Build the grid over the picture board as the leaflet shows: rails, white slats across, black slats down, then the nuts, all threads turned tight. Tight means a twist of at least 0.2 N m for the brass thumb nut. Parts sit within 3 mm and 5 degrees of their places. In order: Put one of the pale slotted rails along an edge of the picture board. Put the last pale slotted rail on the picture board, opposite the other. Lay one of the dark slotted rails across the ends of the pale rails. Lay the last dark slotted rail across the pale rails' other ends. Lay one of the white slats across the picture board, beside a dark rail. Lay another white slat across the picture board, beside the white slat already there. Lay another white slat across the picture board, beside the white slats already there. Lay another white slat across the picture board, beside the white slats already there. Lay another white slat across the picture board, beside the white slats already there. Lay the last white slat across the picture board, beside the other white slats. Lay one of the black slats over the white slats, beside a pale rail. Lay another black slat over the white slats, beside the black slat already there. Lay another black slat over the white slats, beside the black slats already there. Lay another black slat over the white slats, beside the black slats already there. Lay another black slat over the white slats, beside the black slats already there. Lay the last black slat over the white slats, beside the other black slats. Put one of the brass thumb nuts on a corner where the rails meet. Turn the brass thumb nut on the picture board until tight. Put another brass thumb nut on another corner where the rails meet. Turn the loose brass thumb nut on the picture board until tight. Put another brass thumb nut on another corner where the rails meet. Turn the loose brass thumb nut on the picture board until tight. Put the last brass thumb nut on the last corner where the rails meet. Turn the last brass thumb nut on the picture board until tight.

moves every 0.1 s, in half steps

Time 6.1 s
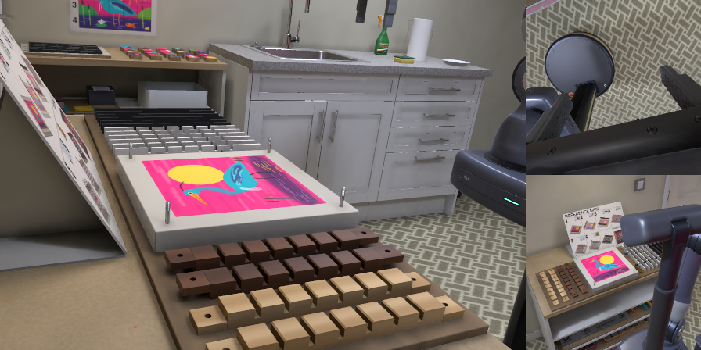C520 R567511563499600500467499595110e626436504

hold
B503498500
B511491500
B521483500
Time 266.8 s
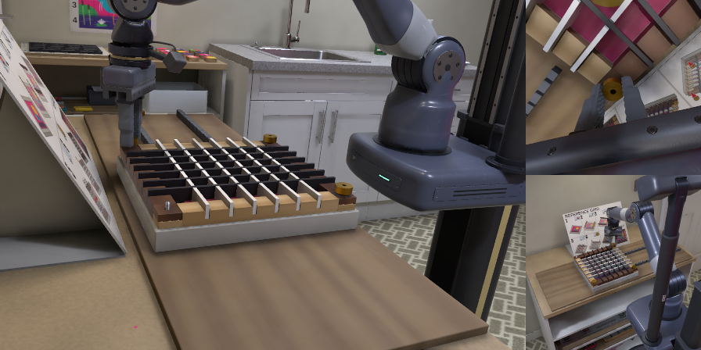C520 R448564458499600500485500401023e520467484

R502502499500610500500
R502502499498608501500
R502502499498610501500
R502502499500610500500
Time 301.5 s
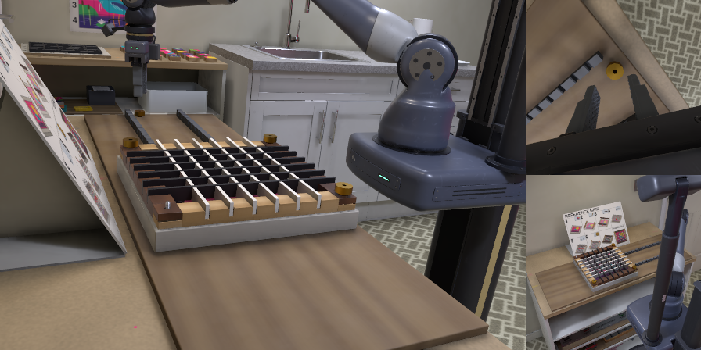C520 R431566563501600500500500600038e508486536

R499512504
R502502499501500502500
hold
R502498499
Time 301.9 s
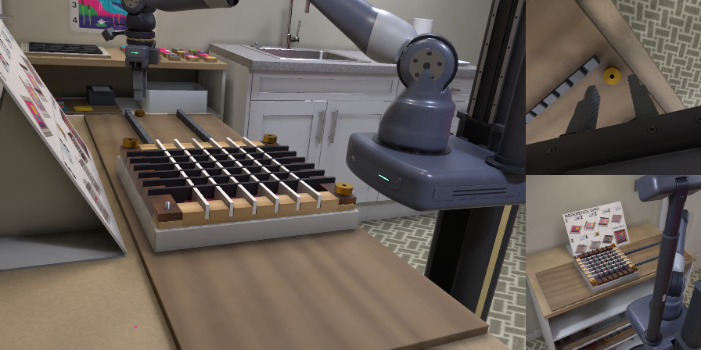C520 R431568564500600500500500600038e508487536

R502500499
R502508499
R502518499
R500524500499500502500
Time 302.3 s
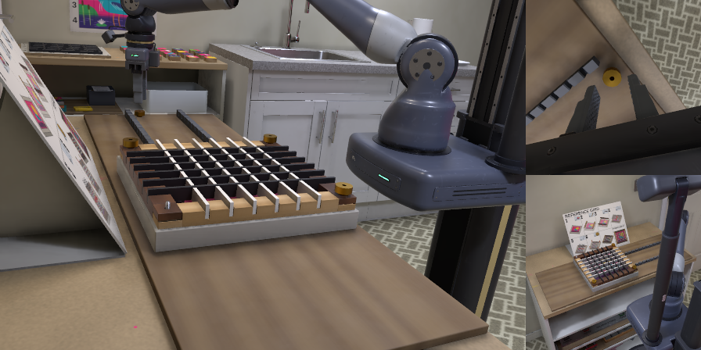C520 R430569564500600500500500600038e507488536

R499526498
R502530499
R502532499
R502520499
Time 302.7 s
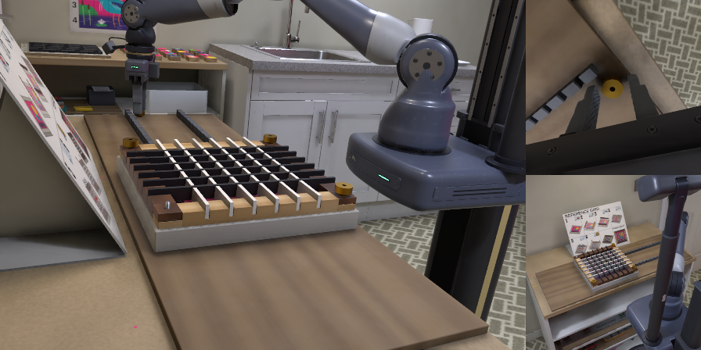C520 R430577564499600499500501600038e506490537

R502508499
hold
hold
R502498499501500502463
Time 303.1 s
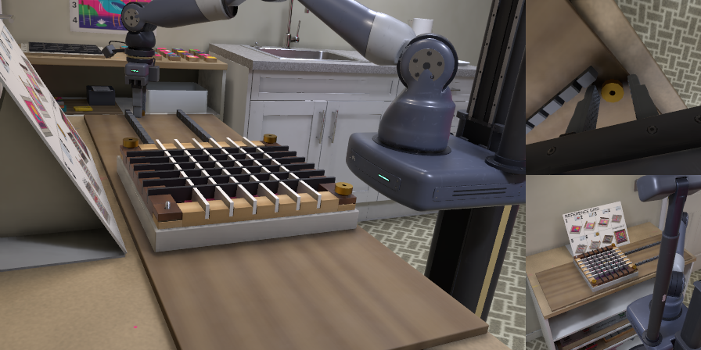C520 R430578564499600499500501600038e506491537

hold
hold
hold
hold
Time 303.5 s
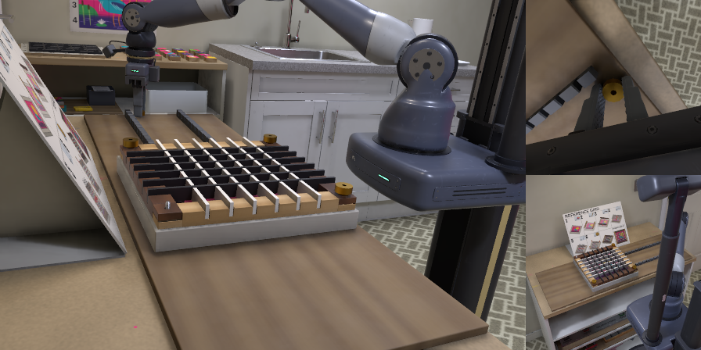C520 R430578564498600500500500600024e506490537

hold
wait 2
R503498497
hold
hold
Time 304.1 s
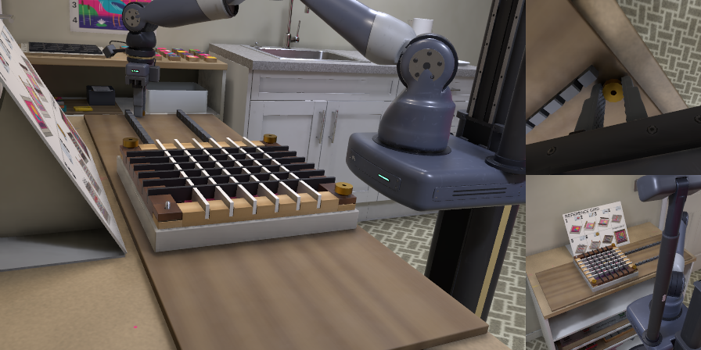C520 R430578564498600500500500600023e506490537

hold
R502470499
R503440495500498500500
R508418477500484500500
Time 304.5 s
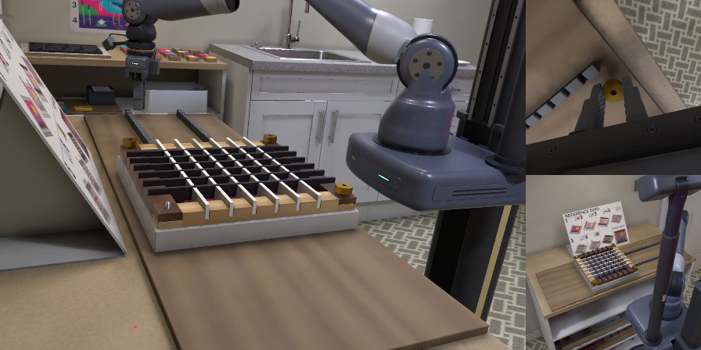C520 R430572563498600500499500600023e507487536

R514414456500470500500
R521434431500454500500
R527462409499440498500
R530482397501434498500
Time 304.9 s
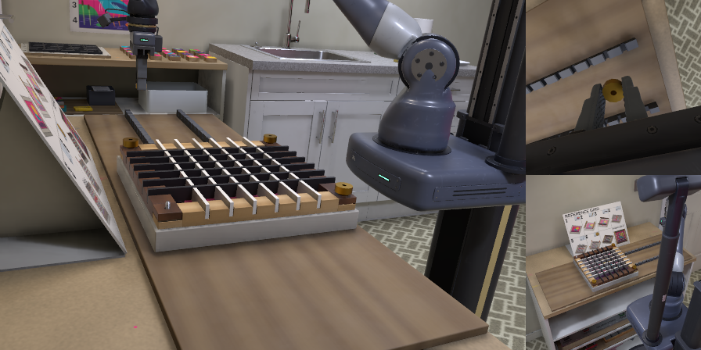C520 R434558549499600500466500594023e513474528

R531490395500434500500
R531494395500434500500
R530494397500436500500
R530494395500434500500
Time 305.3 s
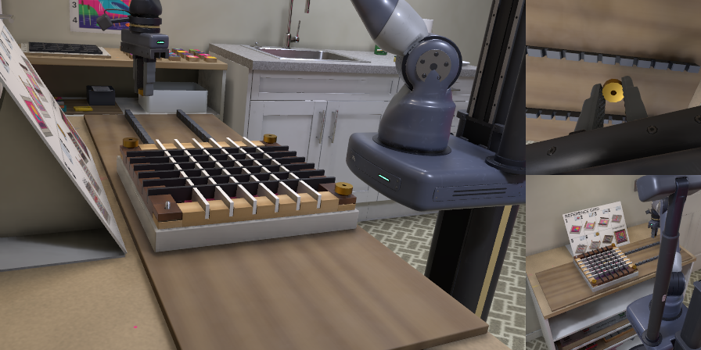C520 R440557525499600500425499566023e518464516

R530494395499434498500
R530494395499434498500
R530494397500434500500
R529494400498436501500
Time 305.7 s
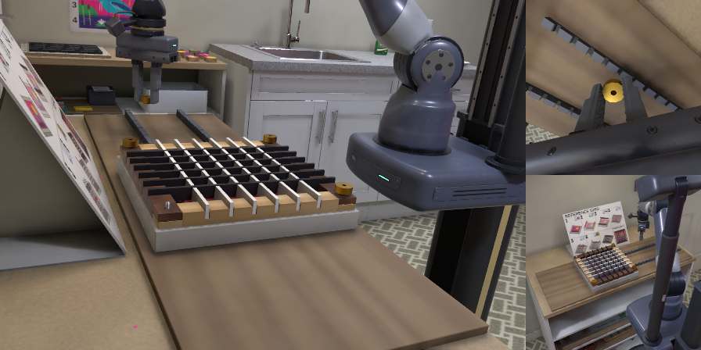C520 R446556502499600501402499521023e523459505

R530494395499434498500
R530494395500434500500
R530494397500434500500
R530494397499434498500
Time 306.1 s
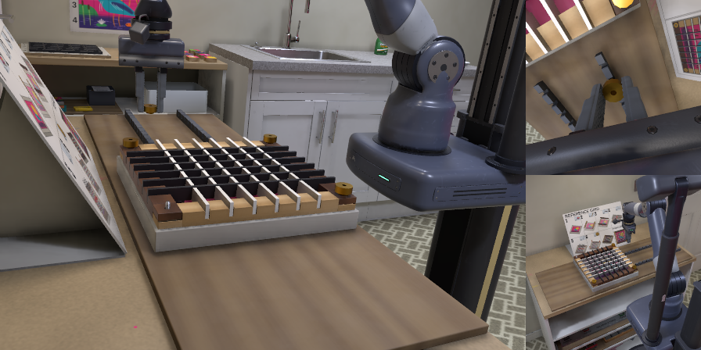C520 R452555478499600501405499470023e526457495

R528494398498436499500
R528496398498436499500
R529496400500436500500
R528494398500434500500
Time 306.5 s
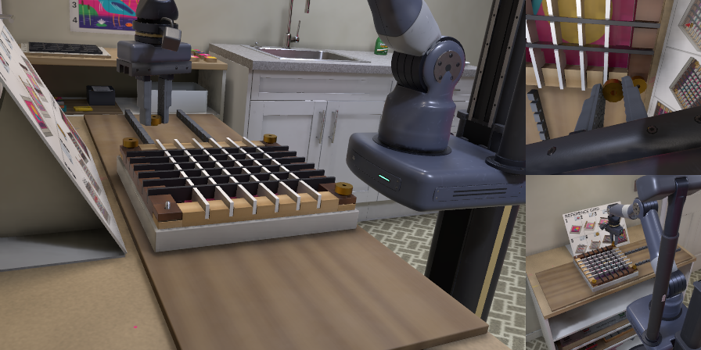C520 R458554455500600501431500428023e529458485

R530494395500434500500
R528494398498434499500
R529494400498434499500
R528496398499434498500
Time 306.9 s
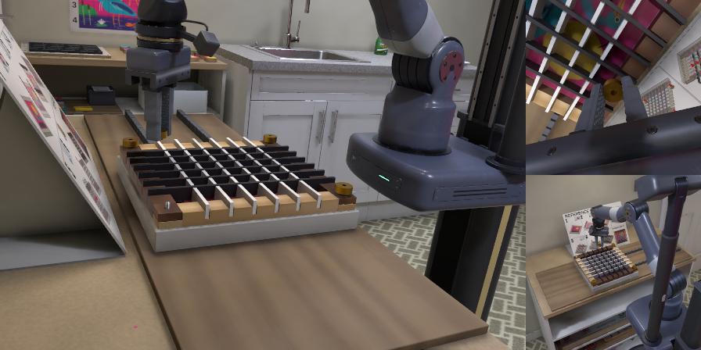C520 R464554432500600500476500403023e530462473

R528494398500436500500
R527494400498438501500
R528494404498438499500
R524496418499448498500
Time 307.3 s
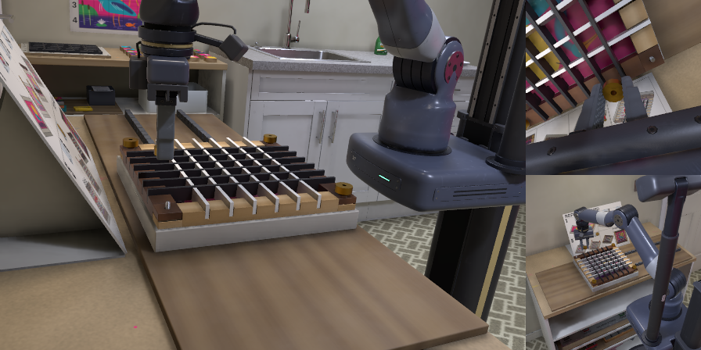C520 R470553409500600501524501403023e532469462

R520496434498458501500
R514496454498470501500
R508496471500480500500
R504498486500490500500
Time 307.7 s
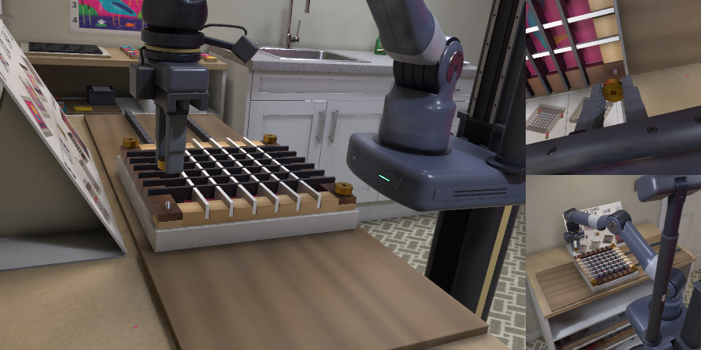C520 R473552397500600501548501412023e532475455

hold
hold
hold
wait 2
R502498506
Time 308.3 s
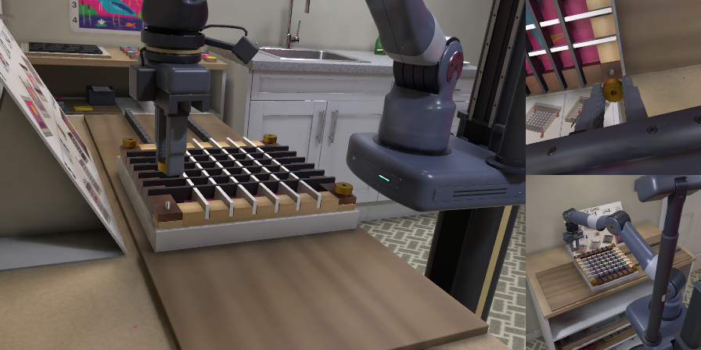C520 R473552397500600501548501413023e532475455

R500498506
hold
R501496504
hold
hold
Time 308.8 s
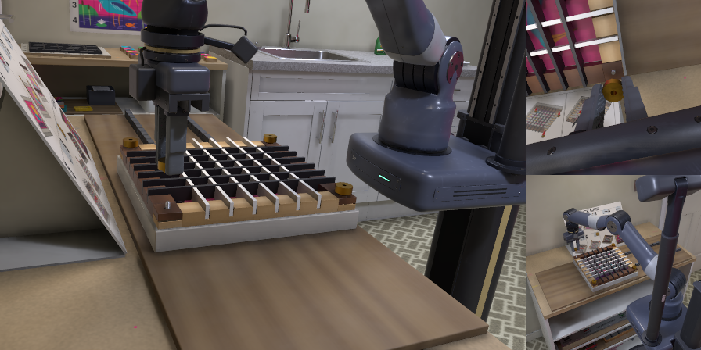C520 R473552397500600501548501413023e532475455

R501516504
R501532504498500501500
R501540504
R504536505498500501500
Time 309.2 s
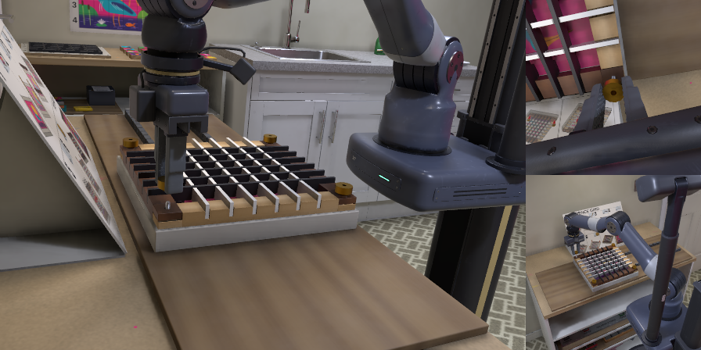C520 R473560398500600500548500413023e531476455

R503526503
R501514504
R501510504
R501510502
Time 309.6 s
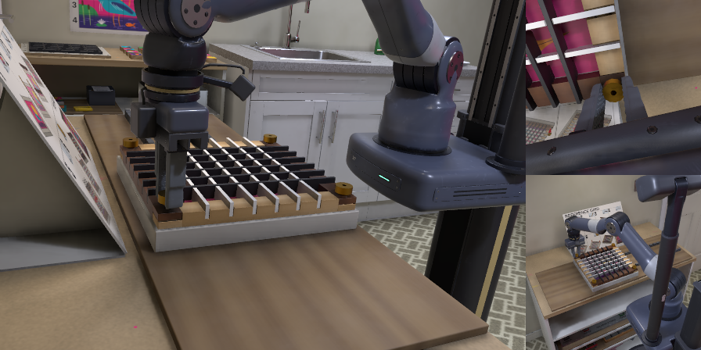C520 R473564398500600499548499413023e531477454

R501506502
R501500504
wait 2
R501500504500546500500
R501500504500592500500
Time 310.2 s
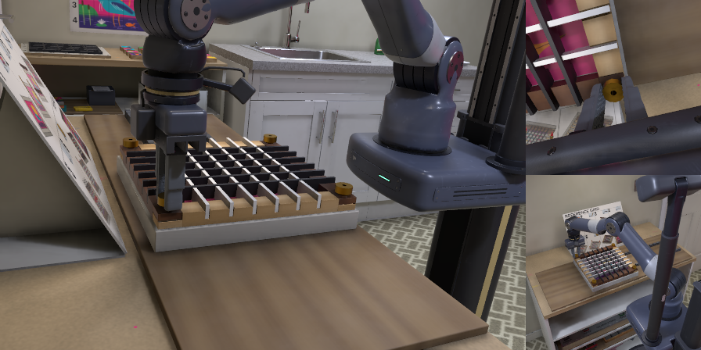C520 R473564398500600499545500410023e531477454

R501500504501608502500
R501500504501608502500
R501500504500608500500
R501500504500608500500
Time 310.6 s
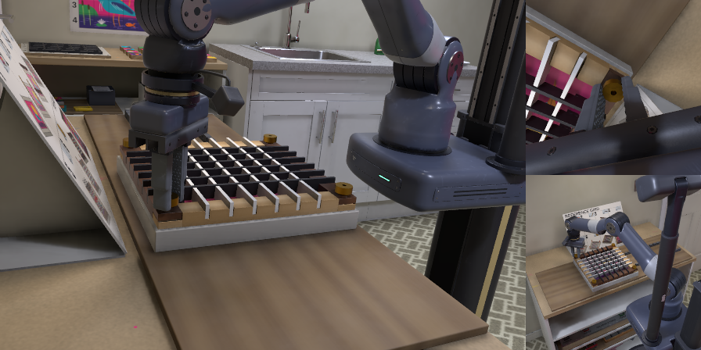C520 R473564397500600499457499410023e531477454

R502500506500610500500
R502500506500608500500
R502500506500608500500
R502500506500610500500
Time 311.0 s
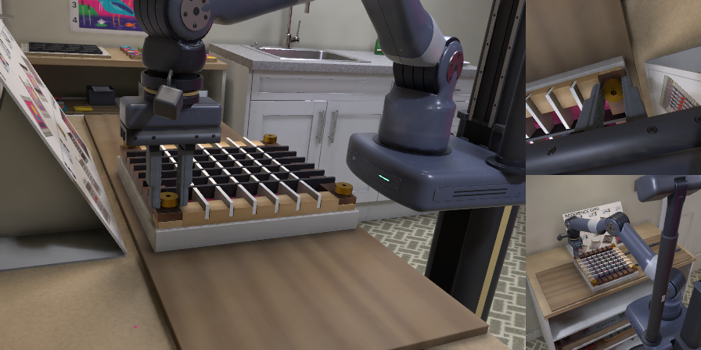C520 R473564397500600499404499471023e531477454

R502500506500610500500
R504500505500608500500
R504500505500608500500
R504500507500608500500
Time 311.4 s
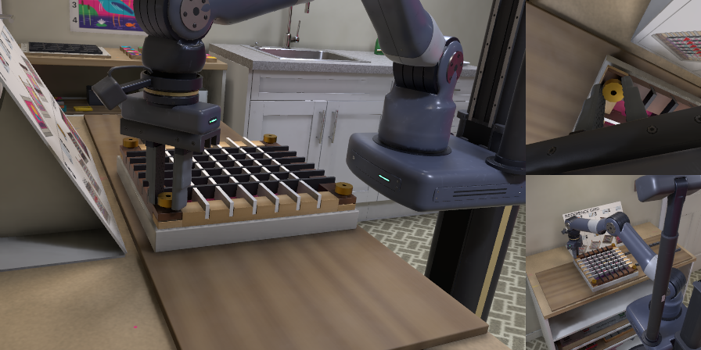C520 R473564397499600499414500551023e531477454

R504500507500608500500
R504500507502610499500
R504500505502610499500
R506500505500608500500
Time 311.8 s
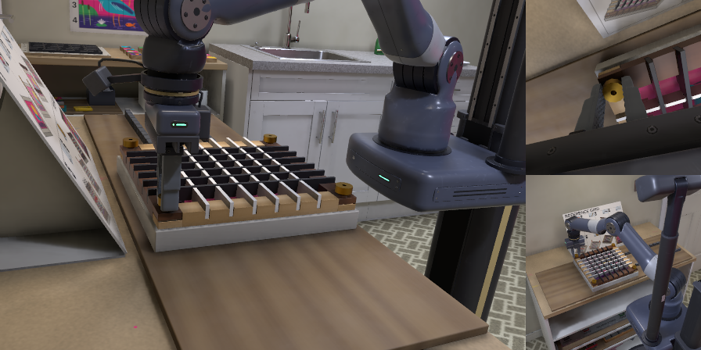C520 R473564397499600499479501598023e531477454

R506500505500610500500
R506500505499610498500
R506500505499608498500
R506500505500610500500
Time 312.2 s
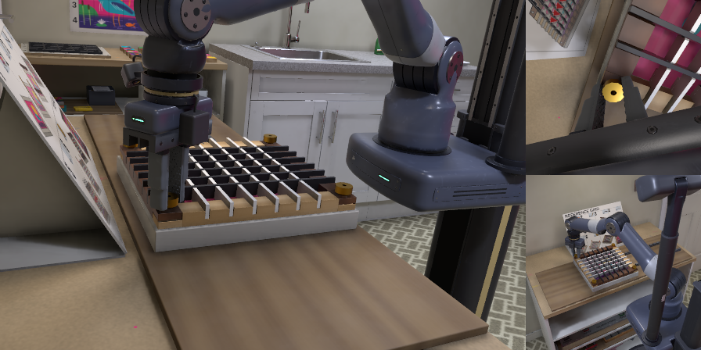C520 R473564398499600499558501582023e531477454

R505500503500610500500
R505500503500610500500
R503500503500608500500
R503500503498610501500
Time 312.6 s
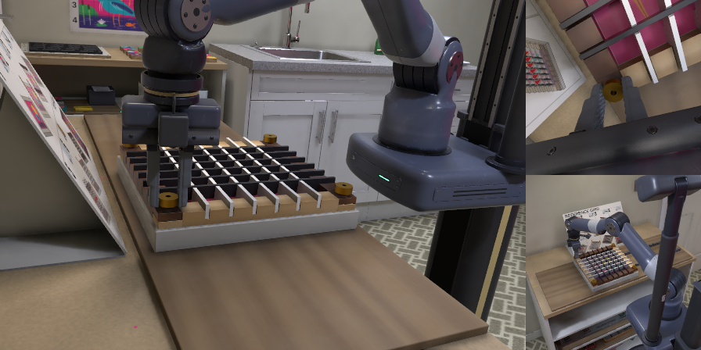C520 R473564398499600500599501512023e531477454

R503500503498610501500
R503500503500602500500
R503500503500562500500
R503500503500522500500
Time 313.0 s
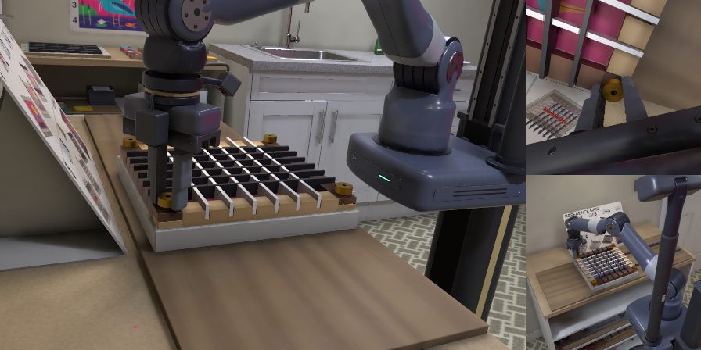C520 R473564398499600499585500447023e531477454

hold
hold
R503500503500498500510
hold
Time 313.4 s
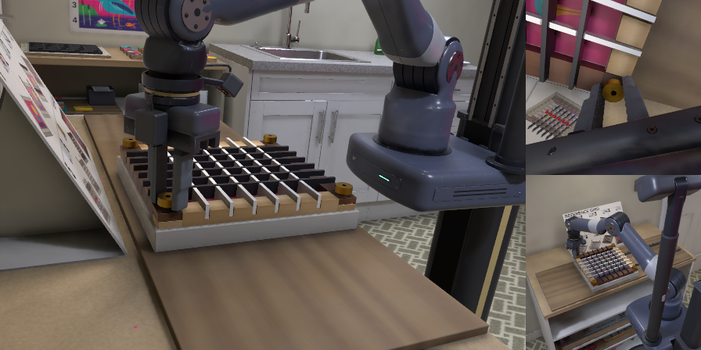C520 R473565398499600499584500445029e531477454

hold
hold
R501496502500492500500
R501496502500454500500
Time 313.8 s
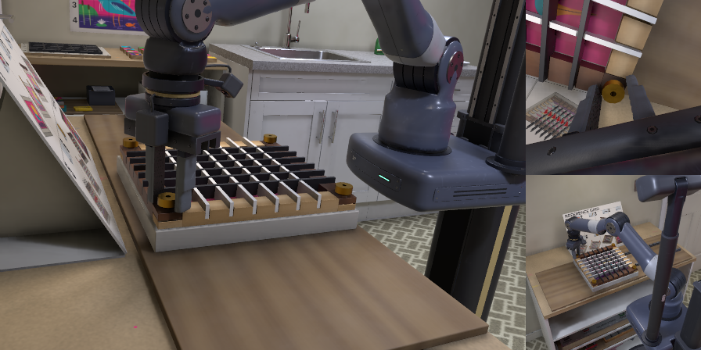C520 R473565398499600500585500448033e531477454

R501498502500412500500
R501498504500394500500
R501498504500392500500
R501498502500390500500
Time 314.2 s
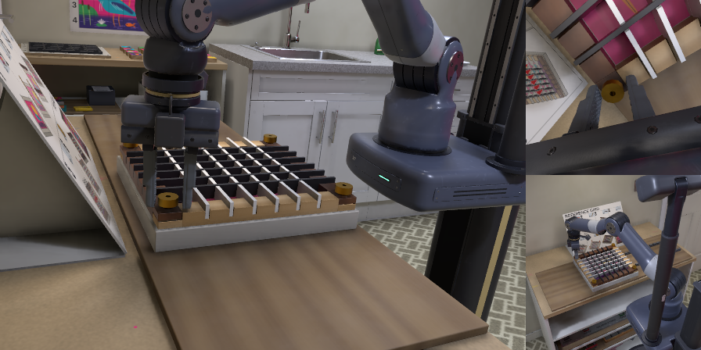C520 R473565398499600500598501518033e531477454

R501498502500390500500
R503498503499392498500
R503496503499392498500
R501498502500390500500
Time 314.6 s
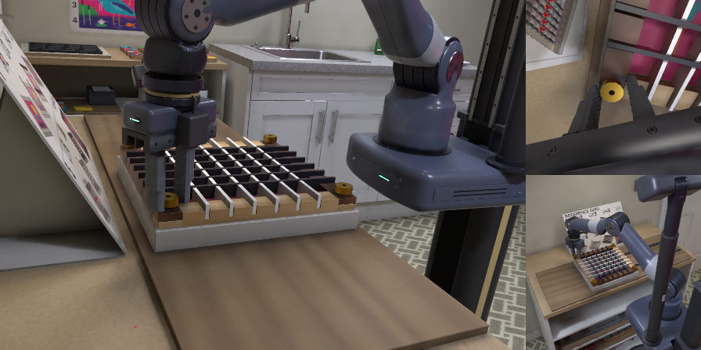C520 R473565398500600499552501585033e531477454

R501498502500390500500
R501498504500392500500
R501498504500390500500
R501498504500392500500
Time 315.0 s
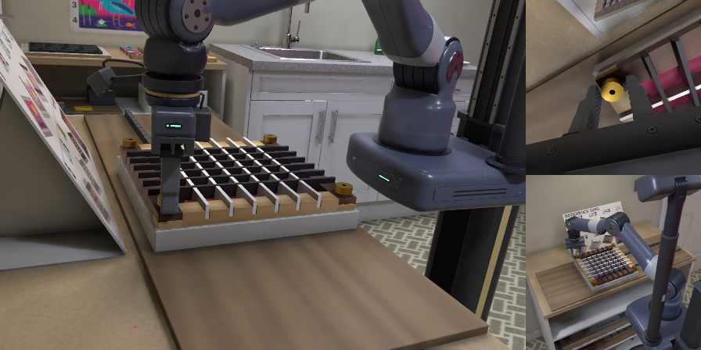C520 R473565398499600499472500596033e531477454

R501498502500390500500
R501496502500392500500
R503496503500390500500
R503498503500390500500
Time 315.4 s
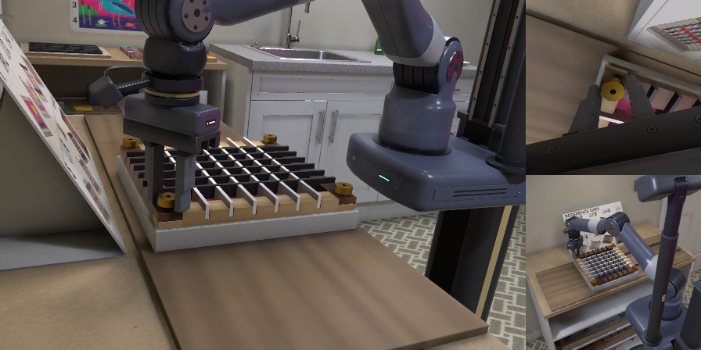C520 R473565398499600499410500543033e531477454

R501498502500392500500
R501498502500390500500
R501498504500390500500
R501498504500392500500
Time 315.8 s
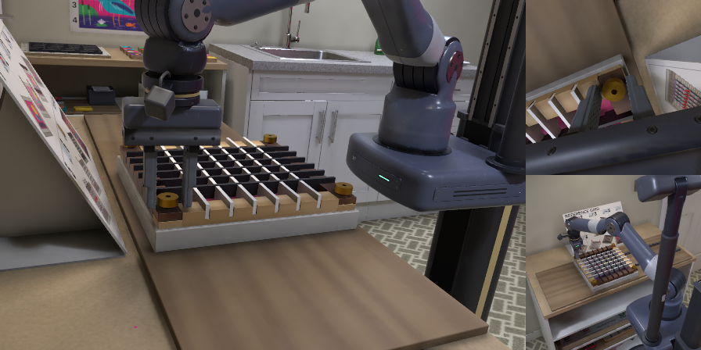C520 R473565398500600499407499462033e531477454

R501498502500390500500
R502498501500392500500
R503498503500390500500
R501496504500390500500
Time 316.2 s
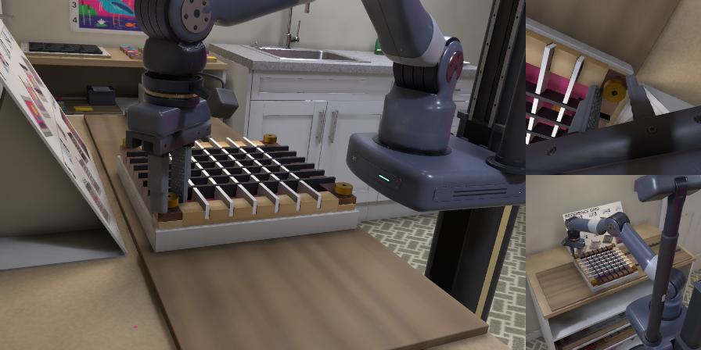C520 R473565398500600499466499406033e531477454

R501496502500390500500
R501498502500392500500
R501498502500400500500
R501498504500438500500
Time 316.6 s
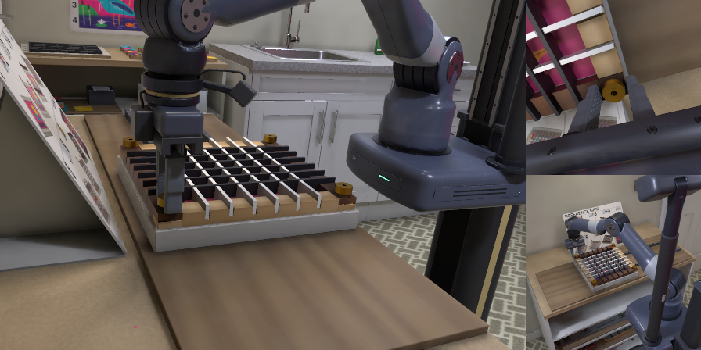C520 R473565398500600500545500411033e531478454

R501498504498478501500
hold
hold
R502498501500500500467
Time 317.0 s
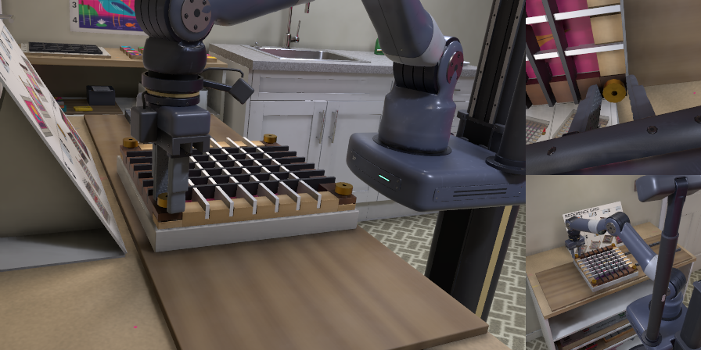C520 R473565398499600499554500416033e531477454

hold
hold
hold
R501498504500508500500
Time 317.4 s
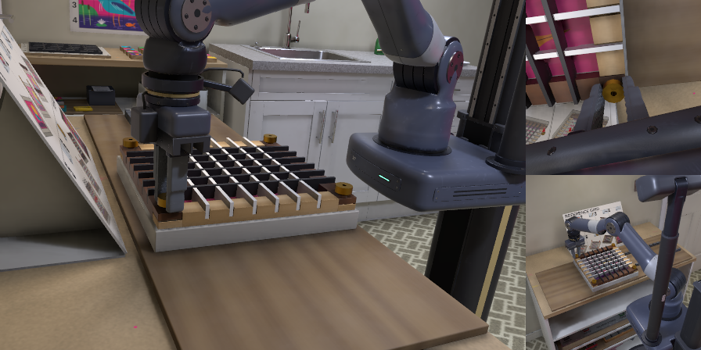C520 R473565398500600499554500416025e531477454

R501498504500548500500
R501498504500588500500
R501498504500606500500
R501498504500610500500
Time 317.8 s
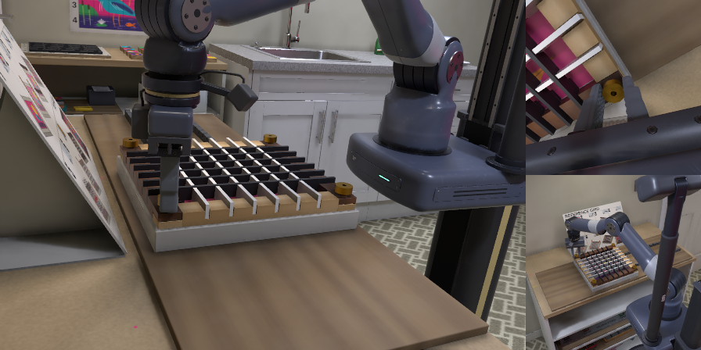C520 R473565397500600499501499400025e531477454

R501498504500608500500
R501498504500608500500
R502498506500610500500
R502498506500610500500
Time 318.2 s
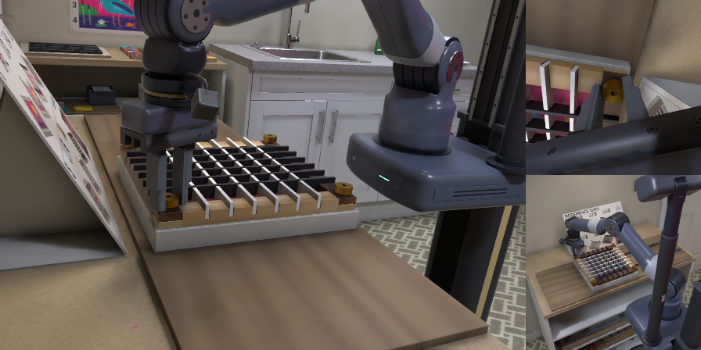C520 R473565397500600499427499432025e531477454

R502498506500610500500
R502498506500608500500
R502498506500610500500
R502498508500612500500
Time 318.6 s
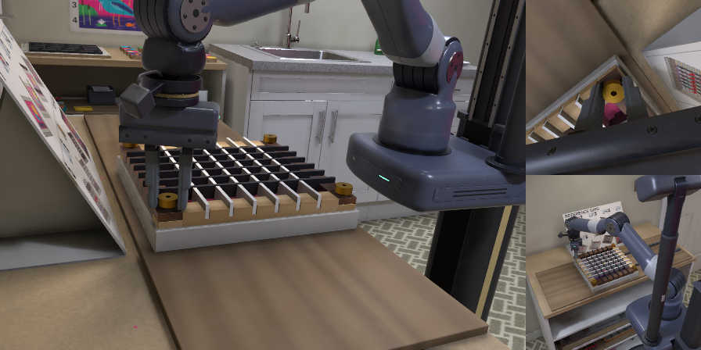C520 R473565397500600499400500509025e531477454

R504498507500610500500
R504498507502610499500
R504498507502610499500
R504498507502610499500
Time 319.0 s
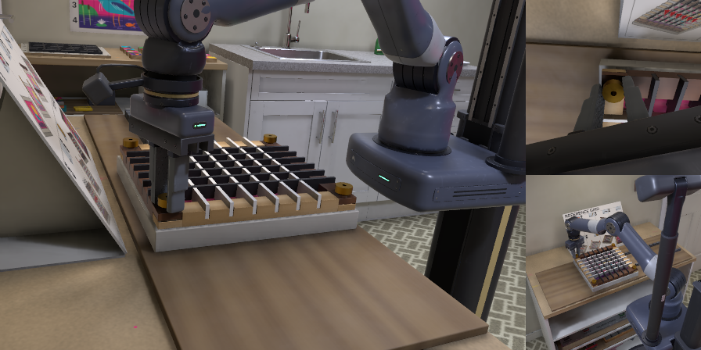C520 R473565397499600499441500580025e531477454

R504498507502608499500
R506498505500610500500
R506498505500610500500
R506498505499610498500
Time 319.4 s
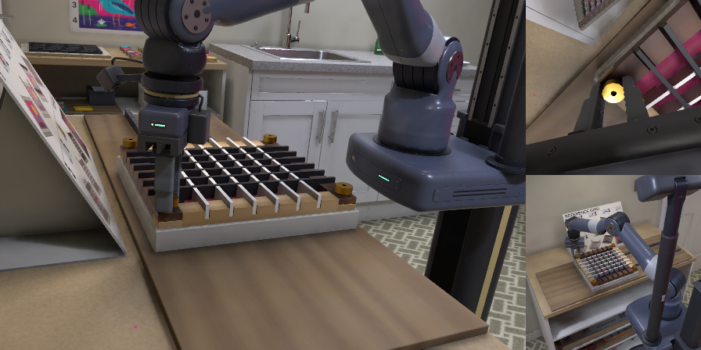C520 R473565397499600499519501598025e531477454

R506498505499608498500
R506498505500608500500
R505498503500610500500
R505496503500608500500
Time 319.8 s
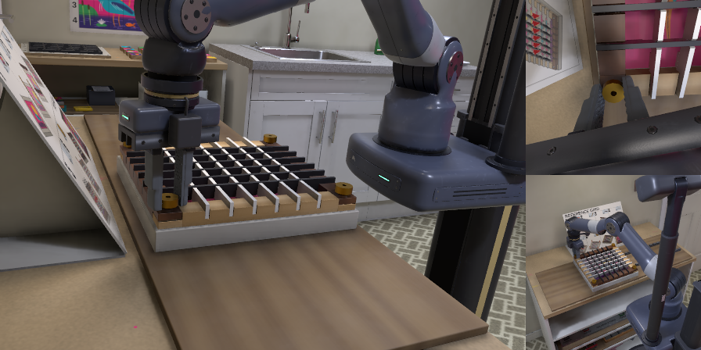C520 R473565398499600500586501551025e531477454

R505496503498608501500
R503496503498610501500
R503496503500610500500
R503496503500602500500
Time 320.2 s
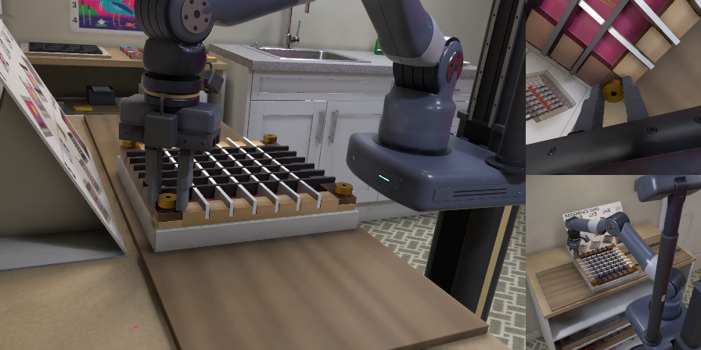C520 R473565398499600499596500471025e531477454

R502496501500564500500
R502496501500522500500
hold
hold
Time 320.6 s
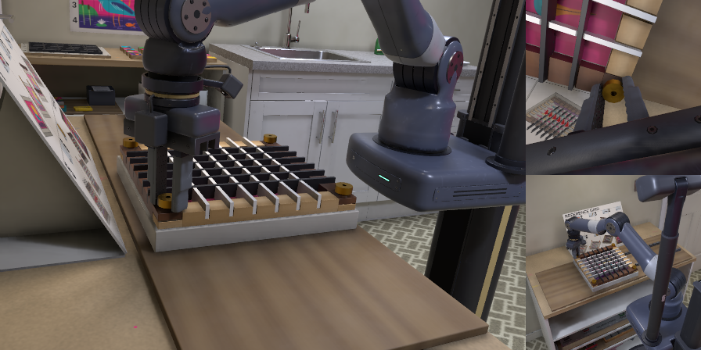C520 R473565398499600500584500445025e531477454

R503496503500500500510
R503496503500500500508
hold
hold
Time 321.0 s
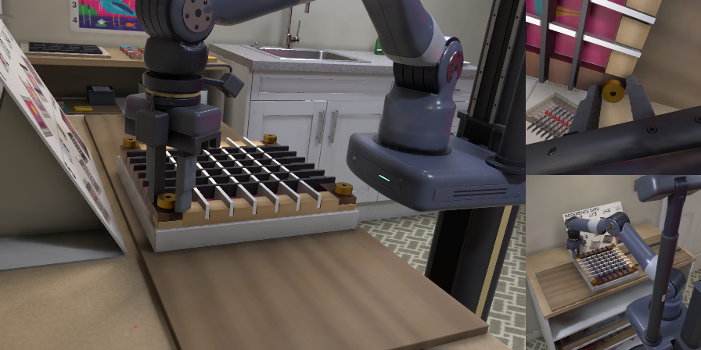C520 R473565398500600500584500445033e531477454

R499500502500492500500
R501498502500452500500
R501498502500412500500
R501498504500396500500
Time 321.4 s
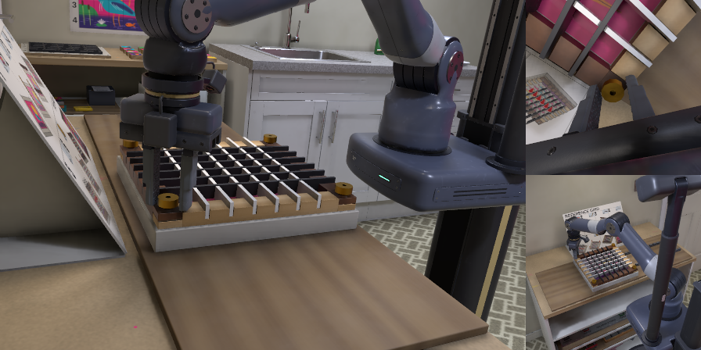C520 R473565398499600500599501487033e531478454

R501498504500390500500
R501496504500388500500
R501498502499392498500
R501498502499392498500
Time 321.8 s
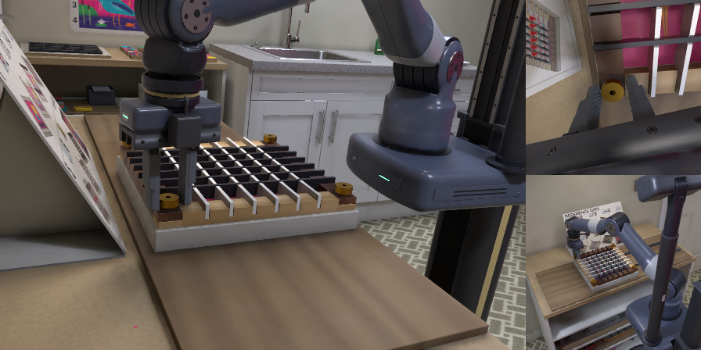C520 R473565398500600500576500565033e531478454

R501498504500390500500
R503498503500390500500
R502498501500390500500
R501498502500392500500
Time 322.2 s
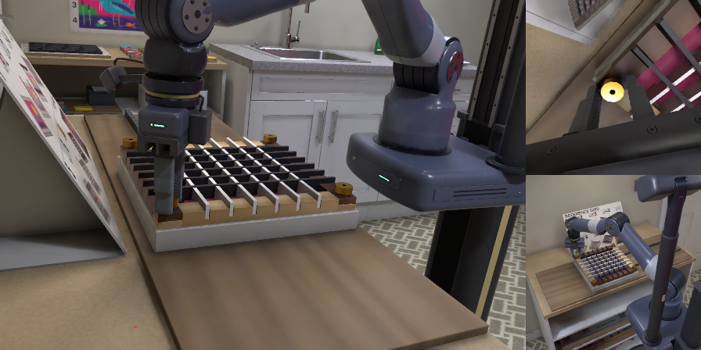C520 R473565398499600500502501600033e531477454

R501496504500390500500
R501496504500390500500
R501498502500390500500
R501498502500392500500
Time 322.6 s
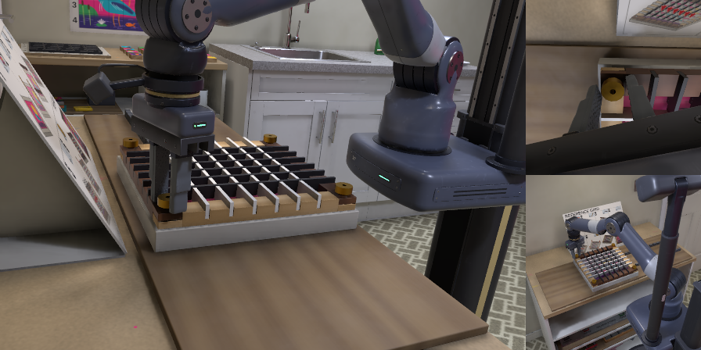C520 R473565398499600499427500568033e531477454

R503498503500392500500
R503498503500392500500
R501498502502390499500
R501498502502392499500
